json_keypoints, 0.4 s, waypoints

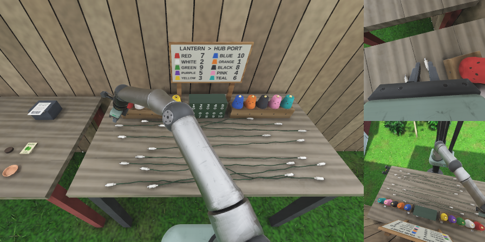R 642 518 78, 14 45 -88, 98 -18 6, 20. Base. Head 0 46. Camera 13 150 704, 70 0 -72, 0 -100 0
{"arm": {"points": [625.1, 463.2, 184.0, 622.1, 521.4, 77.2, 661.5, 514.1, 79.6]}, "base": [0.0, 0.0, 0.000], "head": [0.000, 0.799]}

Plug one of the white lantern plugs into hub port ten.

{"arm": {"points": [632.9, 465.3, 165.0, 627.2, 526.3, 59.9, 666.9, 521.4, 62.5]}, "base": [0.0, 0.1, 0.000]}
